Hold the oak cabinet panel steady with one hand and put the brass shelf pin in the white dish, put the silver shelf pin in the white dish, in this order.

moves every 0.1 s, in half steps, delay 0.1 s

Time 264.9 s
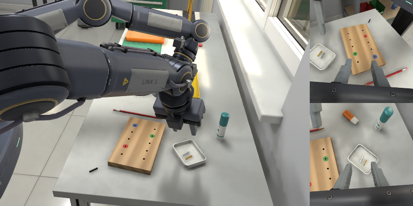C536 R532621390527590533591488460040e470536315 L516620423457569442419500559040e465561445

hold
hold
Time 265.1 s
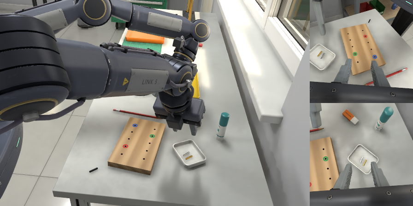C536 R532621390527590533591488460040e470536315 L516620423457569442419500559040e465561445

hold
hold
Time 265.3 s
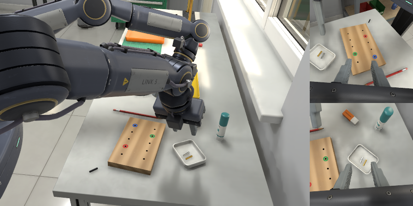C536 R532621390527590533591488460040e470536315 L516620423457569442419500559040e465561445

hold
hold
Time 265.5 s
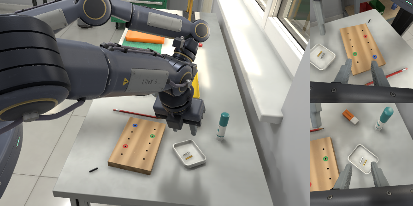C536 R532621390527590533591488460040e470536315 L516620423457569442419500559040e465561445

hold
hold
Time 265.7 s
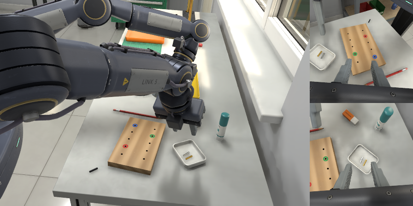C536 R532621390527590533591488460040e470536315 L516620423457569442419500559040e465561445

hold
hold
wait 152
done
